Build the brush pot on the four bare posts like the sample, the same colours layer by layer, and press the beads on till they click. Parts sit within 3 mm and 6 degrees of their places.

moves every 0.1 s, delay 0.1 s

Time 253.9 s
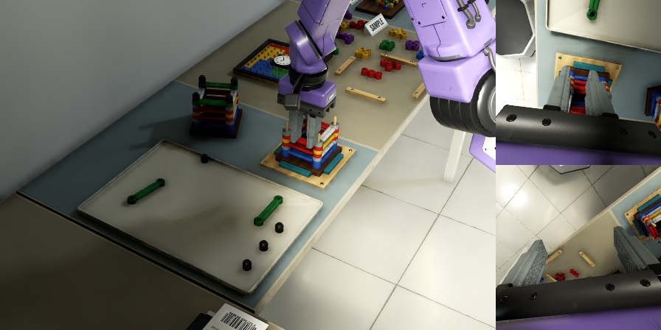C538 R596646534500600500412500452094e673558539 L526682503500600501415500553024e544557460

L465543454
L477530468
L488515484
L495506493
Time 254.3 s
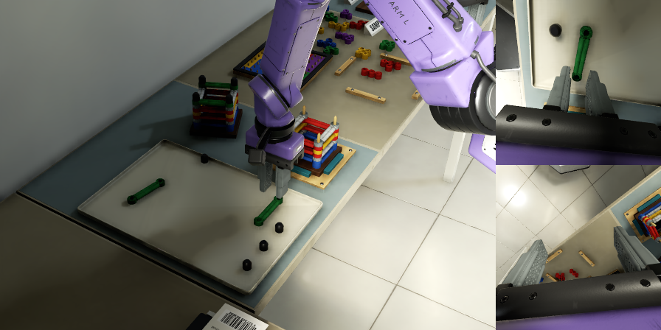C538 R596646534500600500412500452094e673558539 L511698483501600501415501553024e531566456

hold
hold
hold
L499506500
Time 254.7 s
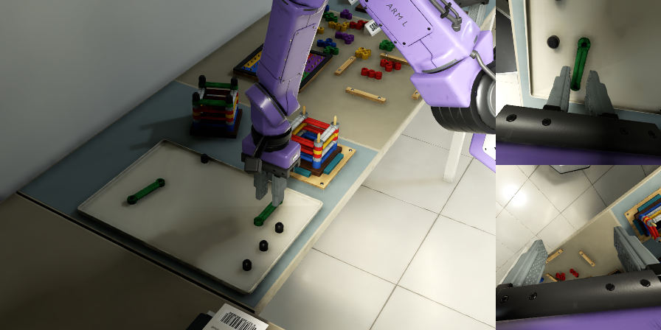C538 R596646534500600500412500452094e673558538 L510700481500600500415500553024e529567456

L499511500
L499516500
L500517500
L500515500
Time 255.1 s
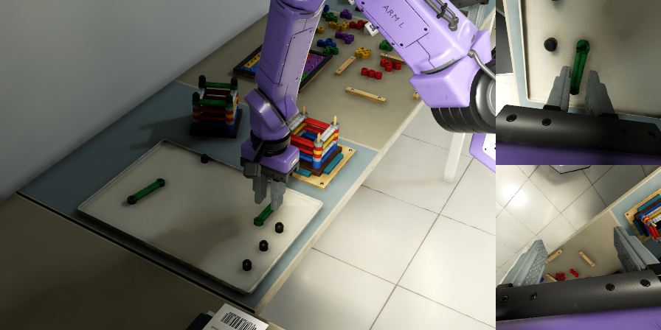C538 R596646534500600500412500452094e673558538 L509703481500600500415500553024e528569459

L500510500
L500505500
L500502500500500500487
hold
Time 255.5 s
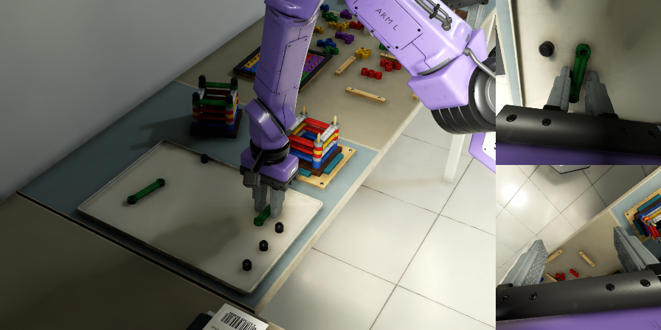C538 R596646534500600500412500452094e673558539 L509707481500600500415500553024e526572461

hold
hold
L501499500500500500495
L501494499
L501486500
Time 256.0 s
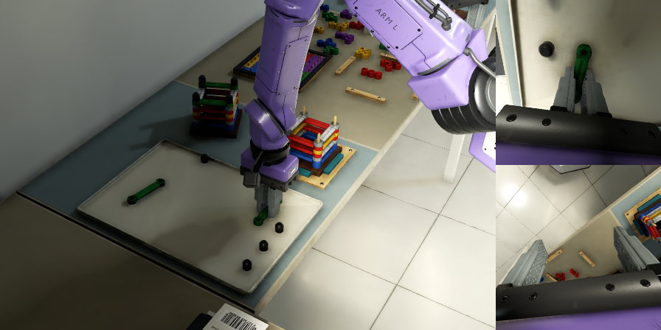C538 R596646534500600500412500452094e673558539 L509707481500600500415500553014e526572461

L502471504500496500500
L505456511500490500500
L515445527500476500500
L524444544500462500500
